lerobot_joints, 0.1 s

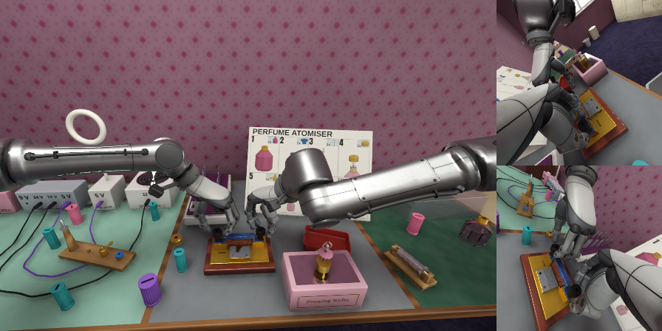R joints 97 59 -97 126 59 -47 67, 598 -60 891, -1 0 -100, 81 59 -1, 32, tips 15 27 134, 26 75 135, 7 75 135, -11 43 71. L joints 92 56 -81 107 119 -50 -33, 600 56 892, 1 0 -100, 6 100 0, 31, tips 15 -27 134, 26 -75 135, 7 -74 135, -11 -44 71. Torso joints 570. Base. Camera 148 -5 1299, 89 -4 -45, -5 -100 0
{"right_j1.pos": 97.0, "right_j2.pos": 59.4, "right_j3.pos": -96.6, "right_j4.pos": 126.2, "right_j5.pos": 58.8, "right_j6.pos": -47.5, "right_j7.pos": 67.1, "right_grip.pos": 31, "right_thumb_x.pos": 14.6, "right_thumb_y.pos": 26.6, "right_thumb_z.pos": 134.1, "right_index_x.pos": 25.7, "right_index_y.pos": 74.6, "right_index_z.pos": 135.1, "right_middle_x.pos": 7.0, "right_middle_y.pos": 74.9, "right_middle_z.pos": 135.3, "right_ring_x.pos": -10.5, "right_ring_y.pos": 43.2, "right_ring_z.pos": 71.0, "left_j1.pos": 91.5, "left_j2.pos": 55.6, "left_j3.pos": -81.1, "left_j4.pos": 106.6, "left_j5.pos": 118.5, "left_j6.pos": -50.1, "left_j7.pos": -32.9, "left_grip.pos": 30, "left_thumb_x.pos": 14.7, "left_thumb_y.pos": -27.1, "left_thumb_z.pos": 133.7, "left_index_x.pos": 26.1, "left_index_y.pos": -74.6, "left_index_z.pos": 135.0, "left_middle_x.pos": 6.5, "left_middle_y.pos": -74.0, "left_middle_z.pos": 134.7, "left_ring_x.pos": -10.7, "left_ring_y.pos": -43.7, "left_ring_z.pos": 71.0, "t1.pos": 569.5, "forward.pos": 0.0, "left.pos": 0.0, "turn_left.pos": 0.0}

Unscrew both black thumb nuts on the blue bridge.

{"right_j1.pos": 96.8, "right_j2.pos": 54.1, "right_j3.pos": -94.6, "right_j4.pos": 128.4, "right_j5.pos": 53.8, "right_j6.pos": -68.9, "right_j7.pos": 97.3, "right_grip.pos": 31, "right_thumb_x.pos": 14.8, "right_thumb_y.pos": 26.3, "right_thumb_z.pos": 134.0, "right_index_x.pos": 25.8, "right_index_y.pos": 74.8, "right_index_z.pos": 135.0, "right_middle_x.pos": 7.0, "right_middle_y.pos": 74.6, "right_middle_z.pos": 135.3, "right_ring_x.pos": -10.6, "right_ring_y.pos": 43.4, "right_ring_z.pos": 70.8, "left_j1.pos": 87.6, "left_j2.pos": 47.7, "left_j3.pos": -72.2, "left_j4.pos": 93.1, "left_j5.pos": 128.7, "left_j6.pos": -72.6, "left_j7.pos": -62.9, "left_grip.pos": 29, "left_thumb_x.pos": 14.8, "left_thumb_y.pos": -27.8, "left_thumb_z.pos": 133.8, "left_index_x.pos": 26.1, "left_index_y.pos": -74.3, "left_index_z.pos": 135.0, "left_middle_x.pos": 6.5, "left_middle_y.pos": -73.7, "left_middle_z.pos": 134.6, "left_ring_x.pos": -10.7, "left_ring_y.pos": -43.8, "left_ring_z.pos": 71.6, "t1.pos": 569.7, "forward.pos": 0.0, "left.pos": -0.1, "turn_left.pos": 0.0}
